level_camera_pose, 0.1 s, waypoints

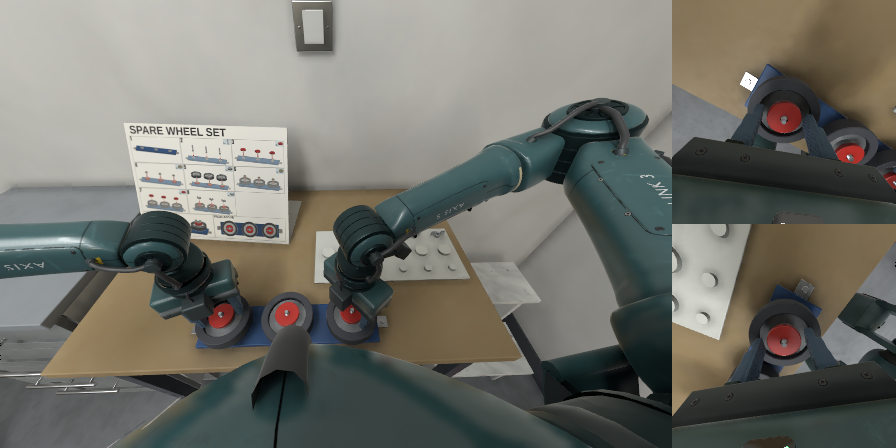R 31 419 190, -1 100 0, 67 0 -74, 55. L -220 421 182, 0 100 0, 93 0 38, 55. Base. Head -10 45. Camera 483, 0 70 71, 100 0 0
R508605298499600500567500426055 L445605296500600500593500538055 B500500500 E500500

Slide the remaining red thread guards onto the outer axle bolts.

R508601298499600500567500425055 L445601296501600499593500538055 B499500500 E502500
